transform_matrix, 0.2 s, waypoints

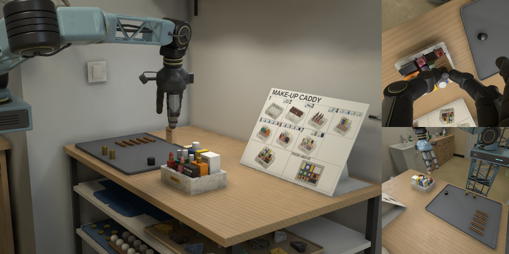R 568 -286 208, 6 18 -98, 35 92 19, 11, tips 0 -19 176, 30 95 176, 0 15 178, -30 95 177. Camera -156 -1680 544, 48 85 -22, 87 -50 -1
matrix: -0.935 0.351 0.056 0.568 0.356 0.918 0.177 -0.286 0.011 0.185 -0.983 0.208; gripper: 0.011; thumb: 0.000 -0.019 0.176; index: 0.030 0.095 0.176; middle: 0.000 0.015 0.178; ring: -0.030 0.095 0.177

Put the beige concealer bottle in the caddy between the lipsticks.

matrix: -0.911 0.406 0.069 0.572 0.412 0.897 0.162 -0.310 0.004 0.176 -0.984 0.175; gripper: 0.000; thumb: 0.000 -0.010 0.172; index: 0.030 0.095 0.175; middle: 0.000 0.002 0.173
